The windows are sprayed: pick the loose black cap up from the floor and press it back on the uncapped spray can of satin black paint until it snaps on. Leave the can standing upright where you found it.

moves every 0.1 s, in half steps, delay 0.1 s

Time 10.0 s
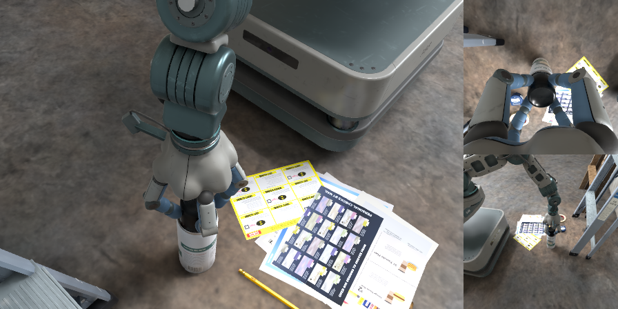C552 R496638332501600501595499531045t500470656i533500657m500534657r469500656e508512368

R501530502
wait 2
R501516502
R501504502
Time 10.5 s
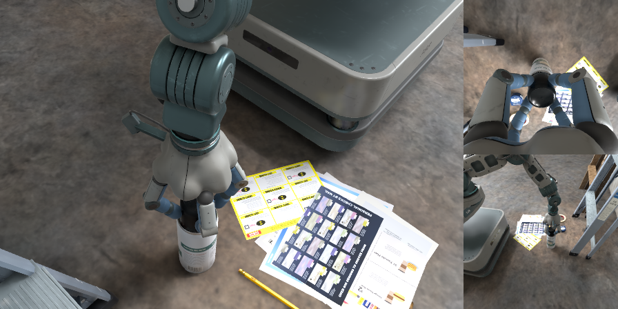C552 R496638332501600501595499531045t500470656i533500656m500534657r469500656e508512368

R501496502
R501490502
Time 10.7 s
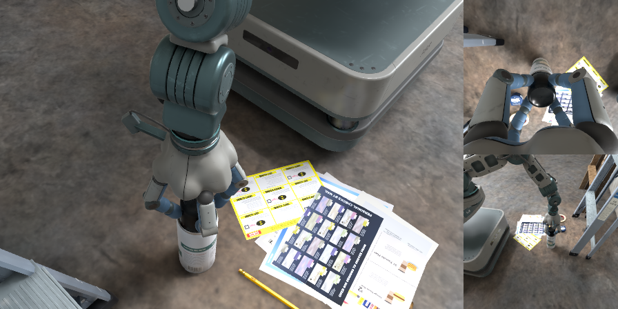C552 R496638332501600501595499531045t500469656i533500657m500534657r468500656e508511368

hold
R499492498
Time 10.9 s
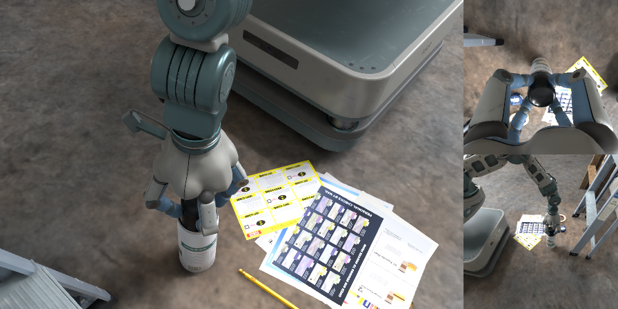C552 R496637333501600501595499531045t500469656i533500657m500534657r468500656e508511368

hold
hold
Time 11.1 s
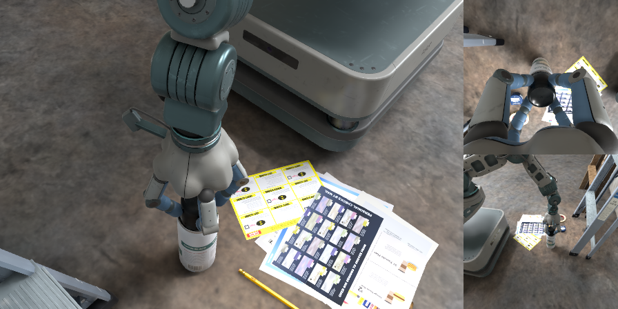C552 R496637333501600501595499531045t500469656i533500657m500534657r468500656e508511368

hold
R500502500
R500506500
